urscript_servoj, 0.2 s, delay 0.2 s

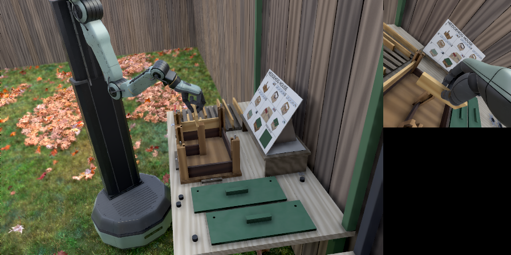R joints -18 9 111 24 -86 -37, 542 253 273, 8 4 -100, 50 86 8, 6, tips 19 44 148, 30 69 150, 8 69 150, -13 51 67. Torso joints 795. Base. Camera 1602 -486 897, -72 48 -49, 60 80 -9
servoj([-0.3106, 0.1650, 1.9416, 0.4256, -1.5066, -0.6408])
rq_move(242)
set_thumb([0.019, 0.044, 0.148])
set_index([0.030, 0.069, 0.150])
set_middle([0.008, 0.069, 0.150])
set_ring([-0.013, 0.051, 0.067])
set_torso([0.795])
set_base([0.000, 0.000, 0.0000])

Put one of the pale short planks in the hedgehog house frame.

servoj([-0.0910, 0.1668, 1.9597, 0.5222, -1.6035, -0.8160])
rq_move(255)
set_thumb([0.023, 0.072, 0.136])
set_index([0.028, 0.054, 0.144])
set_middle([0.007, 0.054, 0.143])
set_base([0.000, 0.000, 0.0002])
